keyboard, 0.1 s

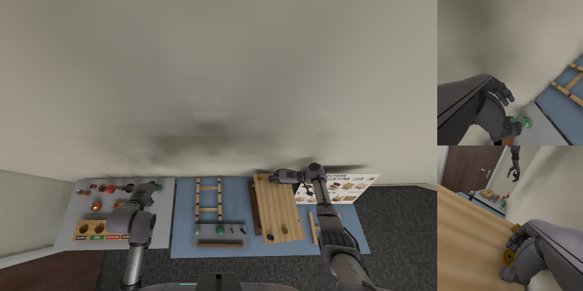R 338 884 141, -26 97 -2, -95 -25 19, 39, tips 15 20 124, 23 74 125, 5 74 125, -11 40 66, -27 38 59. L -306 723 52, -12 99 -7, -7 -8 -99, 42, tips 15 -19 124, 23 -75 126, 5 -75 125, -11 -40 66, -27 -37 59. Base. Head 0 67. Camera 1074, 0 92 39, 100 0 0

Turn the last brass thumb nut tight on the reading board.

R> e1 x9 thumb 0 2 0 index 0 -2 0 middle 0 -2 0 L> x1
